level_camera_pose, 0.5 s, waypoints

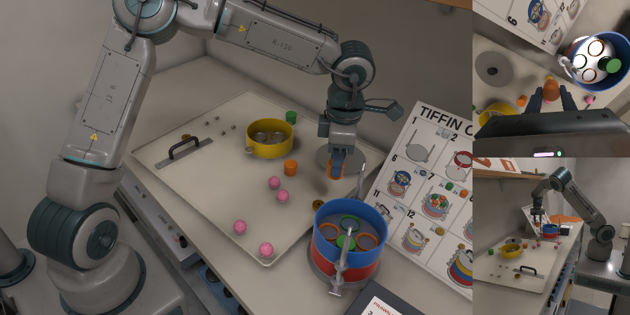R 185 507 569, 1 100 0, -22 0 -97, 34. Base. Camera 668, -3 64 77, 100 5 0
R546627392501600500478500403034 B500500500

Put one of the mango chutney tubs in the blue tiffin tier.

R540628367500600500467500405033
